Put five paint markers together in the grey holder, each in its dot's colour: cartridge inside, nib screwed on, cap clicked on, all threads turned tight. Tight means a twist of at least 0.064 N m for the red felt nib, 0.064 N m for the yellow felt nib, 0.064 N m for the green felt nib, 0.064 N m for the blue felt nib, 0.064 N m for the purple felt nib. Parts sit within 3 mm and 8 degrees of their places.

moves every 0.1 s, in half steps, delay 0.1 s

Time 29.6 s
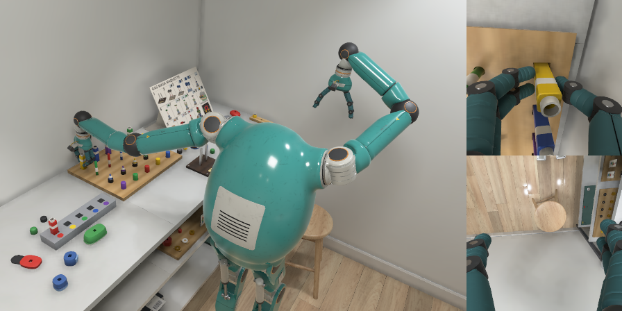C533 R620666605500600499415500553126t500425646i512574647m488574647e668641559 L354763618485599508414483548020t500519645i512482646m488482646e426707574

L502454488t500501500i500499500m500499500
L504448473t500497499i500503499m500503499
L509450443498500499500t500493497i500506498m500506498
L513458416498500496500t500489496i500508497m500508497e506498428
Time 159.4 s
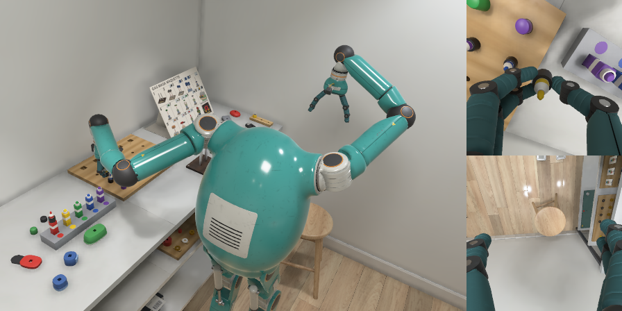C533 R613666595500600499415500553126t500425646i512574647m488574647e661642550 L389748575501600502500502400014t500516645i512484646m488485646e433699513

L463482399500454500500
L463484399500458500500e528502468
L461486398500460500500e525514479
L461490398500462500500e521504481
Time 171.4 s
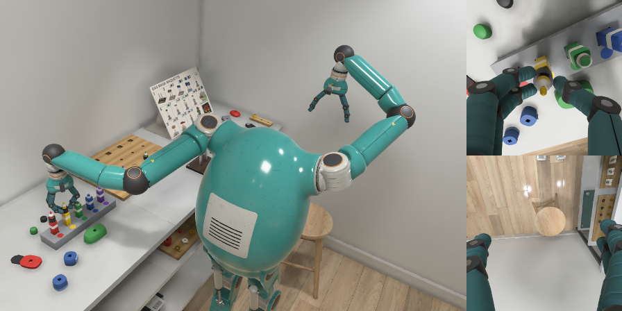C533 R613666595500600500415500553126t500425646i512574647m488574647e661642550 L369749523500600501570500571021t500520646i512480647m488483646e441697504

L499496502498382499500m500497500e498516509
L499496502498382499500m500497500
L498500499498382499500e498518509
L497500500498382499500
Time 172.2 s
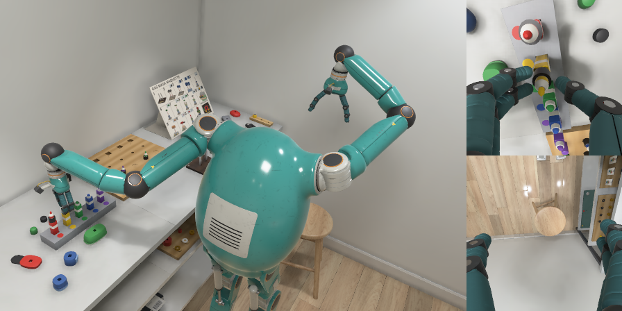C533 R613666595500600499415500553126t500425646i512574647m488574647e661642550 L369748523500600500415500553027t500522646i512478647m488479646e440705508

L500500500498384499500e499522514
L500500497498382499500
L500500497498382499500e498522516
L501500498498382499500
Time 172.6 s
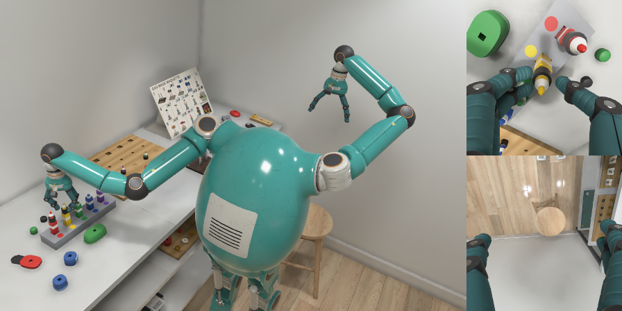C533 R613666595500600500415500553126t500425646i512574647m488574647e661642550 L369748522500600500406500467027t500522646i512478647m488479646e439709511

L500500500498382499500e497524520
L501500498498382499500
L503502500498384499500e497526523
L503504500498386499500
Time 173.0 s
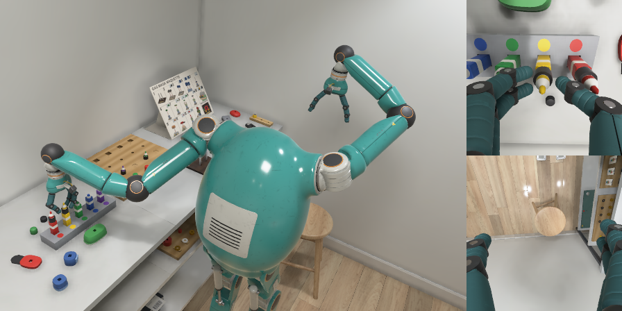C533 R613666595500600500415500553126t500425646i512574647m488574647e661642550 L369748522500600500466500406027t500522646i512478647m488479646e439715515

L502504501498388499500e498512512
L500504500498388499500e501500498
L501504498498390499500
L501502498500426500500e502504501
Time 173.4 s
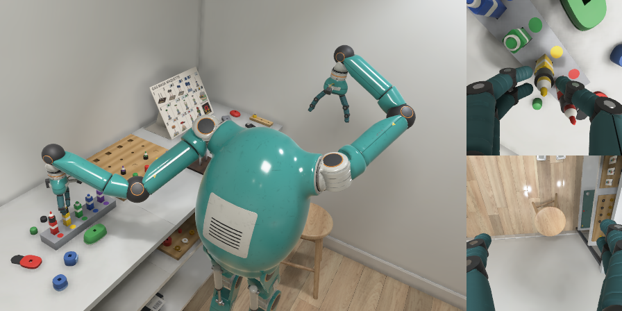C533 R613666595500600500415500553126t500425646i512574647m488574647e661642550 L369749522500600500548500413027t500522646i512478647m488479646e439717517

L502500501500472500500
hold
hold
L500502500t500497500i500503500m500502500
Lt500495500i500506500m500504500e502494491
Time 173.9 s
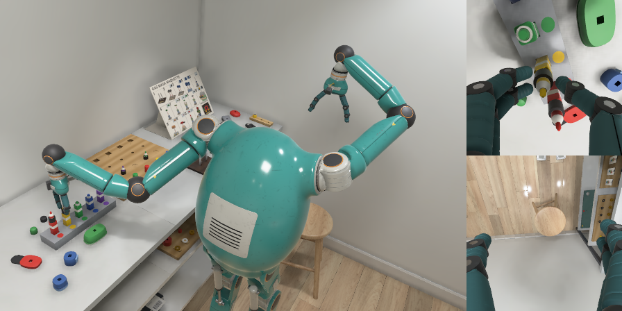C533 R613666595500600500415500553126t500425646i512574647m488574647e661642550 L369749522500600500559500419027t500522646i512478647m488479646e439717517

L500502500t500495500m500504500
L498500499500508500500t500495500i500506500m500504500
L497500500500550500500t500495500i500506500m500504500e505468471
L497500500502594501500t500500499i500501499m500505500
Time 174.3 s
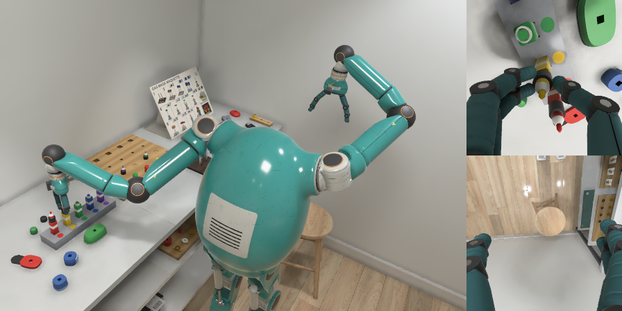C533 R613666595500600499415500553126t500425646i512574647m488574647e661642550 L369750522500600500553500415017t500518646i512484647m488483647e440713513

L500500497502612501500t500495498i500504498m500503499
L500502500502616501500t500490496i500508497m500506498
L497500500502618501500t500485494i500511496m500508496e502478488
L497500500502618501500
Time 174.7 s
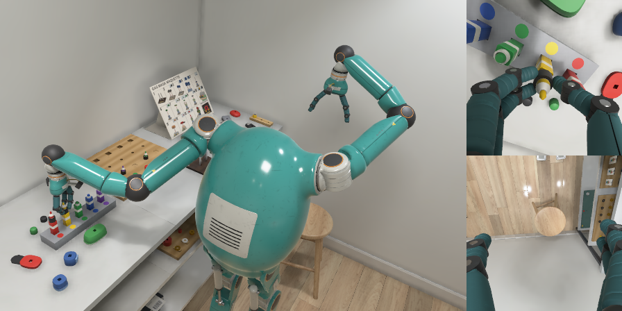C533 R613666595500600500415500553126t500425646i512574647m488574647e661642550 L369750522500600500471500404015t500517645i512485647m488484646e440707508

L499500502502618501500m500509497e499482492
L499500502500618500500i500511496e499490494
L499500502502618501500
L499500502502616501500e501484493
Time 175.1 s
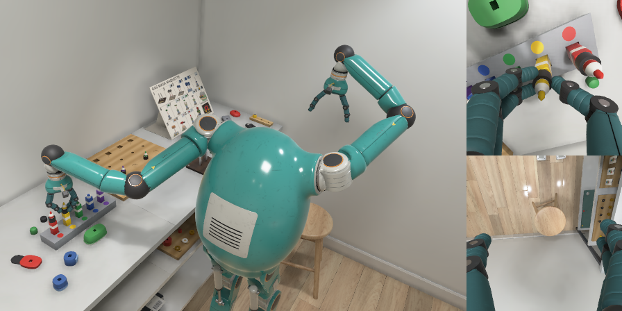C533 R613666595500600500415500553126t500425646i512574647m488574647e661642550 L369750522500600500407500463014t500516645i512485647m488484646e440703507

L500500503502618501500
L500500503502618501500e501484493
L500500503502618501500
L502500501502618501500e502486491
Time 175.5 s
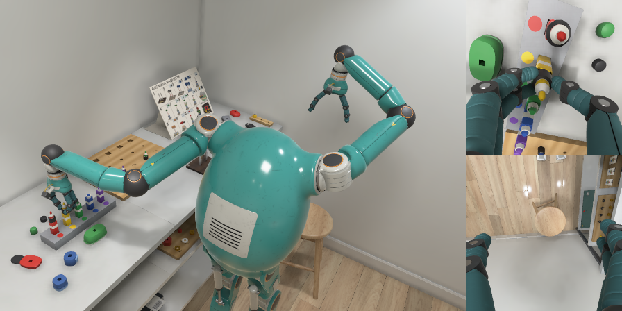C533 R613666595500600500415500553126t500425646i512574647m488574647e661642550 L369750523501600500413500549014t500516645i512485647m488484646e440699505

L502500501502618501500
L502500501502618501500
L502500501502618501500e503502500
L502500501502618501500e503512502
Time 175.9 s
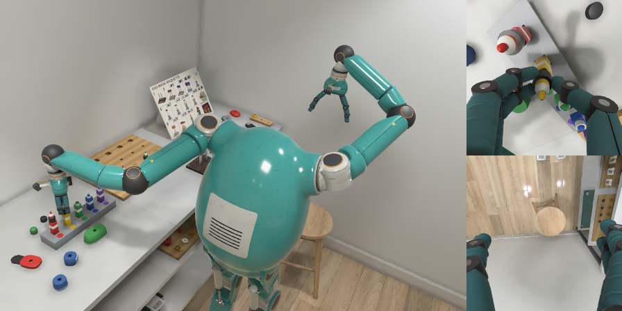C533 R613666595500600499415500553126t500425646i512574647m488574647e661642550 L369750523500600500484500599014t500516645i512485647m488484646e440697504

L503500500502618501500
L503500500502616501500e502496497
L501500498502618501500e501500498
L501500498502610501500e500510503
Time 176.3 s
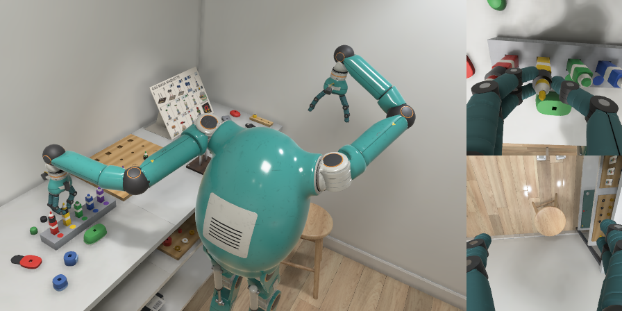C533 R613666595500600499415500553126t500425646i512574647m488574647e661642550 L369750523500600500567500575014t500516645i512485647m488484646e441697503

L501500498500568500500
L500500500500524500500e498508503
hold
hold
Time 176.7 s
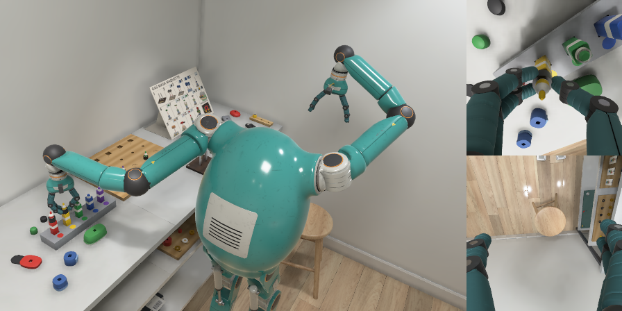C533 R613666595500600500415500553126t500425646i512574647m488574647e661642550 L370750523500600500591500541014t500516645i512485647m488484646e441699504

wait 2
Lt500490496i500508497m500507497
L500498500t500497499i500503499m500502499
Lt500501500i500499500m500499500
L500498500500492500500t500502500i500498500m500498500
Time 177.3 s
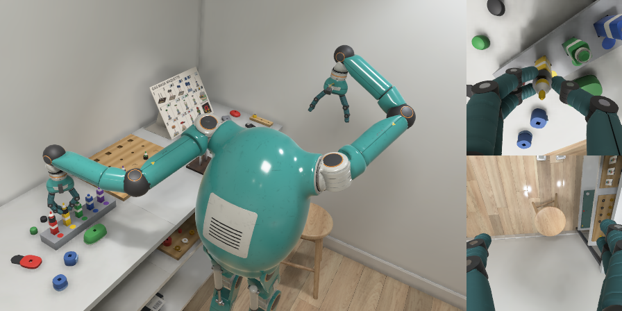C533 R613666595500600500415500553126t500425646i512574647m488574647e661642550 L370750523500600500591500541015t500517645i512485647m488484646e441699504

L500496500500454500500t500503500i500497500m500497500
L499494502498412499500t500504500i500496500m500496500e497512508
L499496502500394497500
L499498502501390498500i500497500
